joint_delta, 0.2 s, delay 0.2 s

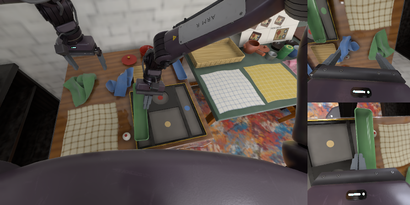R joints 123 2 -140 98 -18 49 -172, 381 36 797, -42 20 -88, -10 96 26, 2. L joints 133 42 -131 97 -77 29 138, 505 267 912, 0 0 -100, 0 100 0, 110. Torso joints 585. Base. Head 0 60. Camera 122 2 1279, 50 0 -87, 0 -100 0

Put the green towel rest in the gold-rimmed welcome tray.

R467455453480561477497498 L501500501501499501500500
